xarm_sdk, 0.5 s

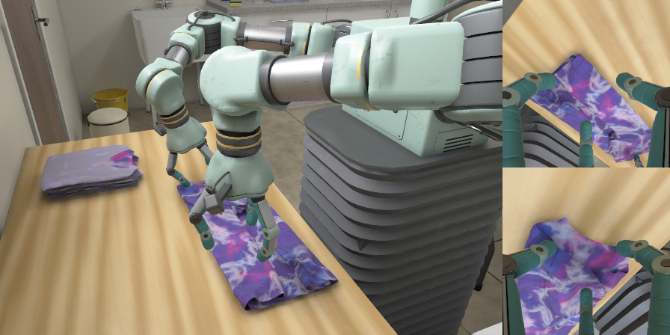R 446 -175 38, -34 0 -94, -94 0 34, 81, tips 0 -48 146, 42 24 147, -42 24 147. L 480 183 125, 0 1 -100, 98 -17 0, 81, tips 0 48 147, 42 -24 146, -42 -24 146. Base. Camera 637 631 509, -32 -81 -49, -93 36 0
right.set_servo_cartesian([445.5, -174.7, 37.9, 160.3, -0.1, -90.0])
right.set_gripper_position(485)
right.move_thumb(0.0, -48.5, 146.4)
right.move_index(41.9, 24.3, 146.6)
right.move_middle(-42.1, 24.5, 146.6)
left.set_servo_cartesian([480.2, 183.4, 125.1, -179.9, -0.5, 79.9])
left.set_gripper_position(484)
left.move_thumb(0.0, 48.5, 146.7)
left.move_index(41.7, -24.2, 146.3)
left.move_middle(-42.1, -24.5, 146.4)
base.move(0.0, 0.0, 0.0)

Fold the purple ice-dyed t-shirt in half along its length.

right.set_servo_cartesian([451.7, -170.2, 72.7, 160.4, -0.1, -90.0])
right.set_gripper_position(486)
right.move_thumb(0.0, -48.6, 146.4)
right.move_index(42.1, 24.6, 146.6)
right.move_middle(-42.4, 24.6, 146.6)
left.set_servo_cartesian([480.1, 183.5, 125.1, -179.9, -0.5, 79.9])
left.set_gripper_position(486)
left.move_index(42.2, -24.7, 146.3)
left.move_middle(-42.4, -24.6, 146.4)
base.move(0.0, 0.1, 0.0)
